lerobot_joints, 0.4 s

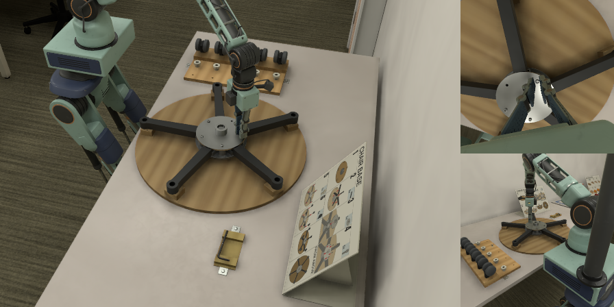R joints -1 58 -34 74 34 58 98, 604 -194 78, 0 0 -100, 68 -73 -1, 14. Torso joints 388. Base. Camera 848 -1335 1116, -17 69 -70, 97 25 1
{"j1.pos": -1.0, "j2.pos": 57.7, "j3.pos": -34.4, "j4.pos": 74.4, "j5.pos": 34.4, "j6.pos": 58.4, "j7.pos": 97.8, "grip.pos": 10, "t1.pos": 387.6, "forward.pos": 0.0, "left.pos": 0.0, "turn_left.pos": 0.0}

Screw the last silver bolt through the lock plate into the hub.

{"j1.pos": -1.2, "j2.pos": 56.9, "j3.pos": -34.6, "j4.pos": 74.8, "j5.pos": 34.0, "j6.pos": 58.8, "j7.pos": 97.6, "grip.pos": 19, "t1.pos": 387.6, "forward.pos": 0.1, "left.pos": 0.0, "turn_left.pos": 0.0}
